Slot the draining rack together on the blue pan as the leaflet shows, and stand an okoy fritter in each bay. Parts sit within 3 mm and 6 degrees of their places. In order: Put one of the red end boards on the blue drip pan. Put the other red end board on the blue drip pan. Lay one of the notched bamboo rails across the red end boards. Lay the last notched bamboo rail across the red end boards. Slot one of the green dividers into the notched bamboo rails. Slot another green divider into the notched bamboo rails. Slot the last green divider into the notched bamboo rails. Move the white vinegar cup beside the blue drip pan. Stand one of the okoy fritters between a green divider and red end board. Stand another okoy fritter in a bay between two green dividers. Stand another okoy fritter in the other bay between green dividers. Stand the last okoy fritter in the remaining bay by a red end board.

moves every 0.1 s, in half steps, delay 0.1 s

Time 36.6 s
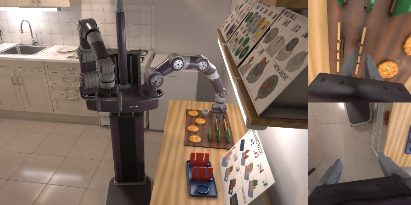C528 R446658523500600501600500504094e415567574 L612740626500600499401501515029e570627615

hold
L497504500
L499510501
L500518500500498500500
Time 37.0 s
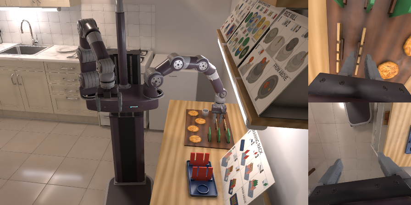C528 R446658523500600501600500504094e415567574 L611741626500600499401501515029e570627615

L500524500
L499520499
L497512500
L497504500
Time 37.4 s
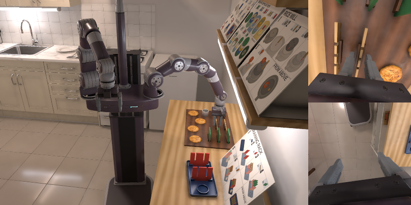C528 R446658523500600501600500504094e415567574 L612746626500600499401500514029e571632615

hold
hold
L500498500500498500470
hold
hold
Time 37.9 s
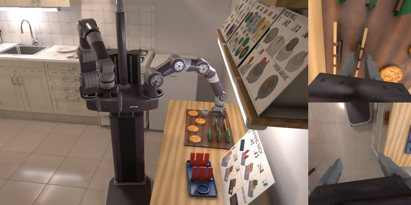C528 R446658523500600501600500504094e415567574 L612747626500600499401500513021e571632616

hold
L499494499
L497486500
L497472500
